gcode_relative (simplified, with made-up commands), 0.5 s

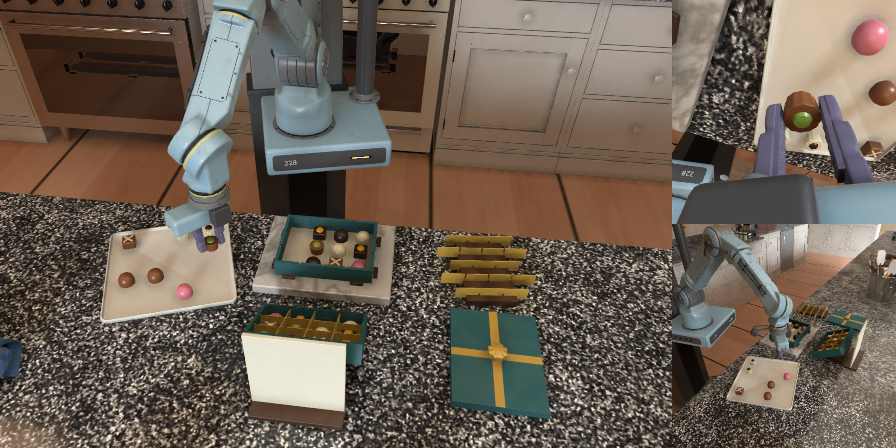R 594 -208 84, 0 0 -100, 49 -87 0, 26. Base. Camera 1369 -103 761, -75 11 -65, 14 99 0

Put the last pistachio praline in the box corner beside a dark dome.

G91 G1 X-0.5 Y58.6 Z1.9 A-0.1 B0.1 C19.3 S20.0
